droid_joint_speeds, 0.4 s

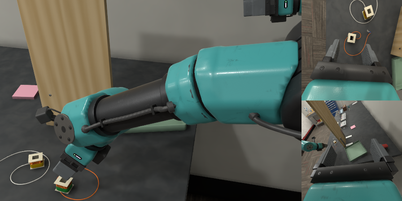R joints -14 1 143 22 -45 157, 491 -263 344, 98 3 -18, 0 -98 -18, 94. L joints 0 52 73 138 -24 28, 820 170 110, 58 -2 -82, -1 -100 1, 62. Camera 524 600 607, 22 -79 -57, -96 -26 0

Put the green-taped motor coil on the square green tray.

[-0.01, -0.01, 0.00, 0.01, 0.01, -0.01, 0.00, 0.00, 0.03, -0.03, 0.00, -0.01, 0.00, 0.34]
